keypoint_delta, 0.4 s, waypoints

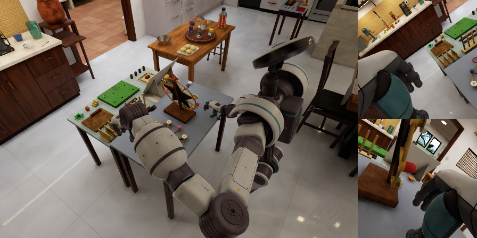R 221 1180 1232, -23 91 34, -49 -41 77, 51, tips 21 22 153, 34 94 155, 9 94 154. L -255 753 640, -3 100 2, 78 4 -62, 50, tips 21 -23 153, 34 -93 155, 9 -93 155. Base. Camera 2085, -1 71 70, 100 2 0

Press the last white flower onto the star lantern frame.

R495489659510504486495507489t500500500i500500500m500500500 L499501500505500497498500503t500500500i500500500m500500500 B500500500
